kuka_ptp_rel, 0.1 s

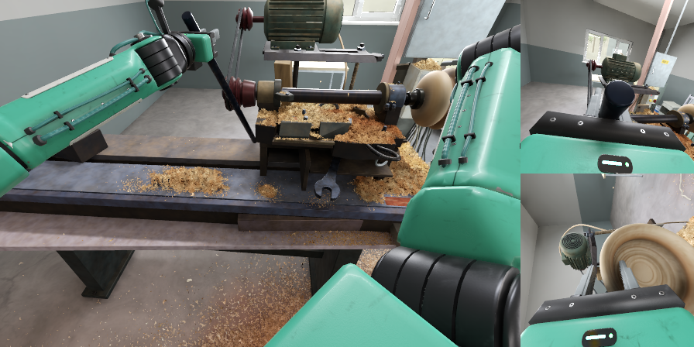R joints 144 62 91 43 111 88 -18, 332 -998 340, 96 -11 -26, -27 -7 -96, 45. L joints 100 -15 -83 55 25 -13 -110, 694 -384 462, 52 -85 8, -85 -52 2, 23. Torso joints 597. Camera 116 -55 560, 59 -50 -63, -65 -76 0

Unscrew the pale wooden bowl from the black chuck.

R: PTP_REL {A1 -0.08, A2 0.06, A3 -0.15, A4 -0.47, A5 -0.33, A6 -0.04, A7 0.93}
R: GRIP(10.7)
L: PTP_REL {A1 -0.06, A2 0.12, A3 0.09, A4 0.14, A5 -0.08, A6 -0.04, A7 -0.01}
L: GRIP(0.0)
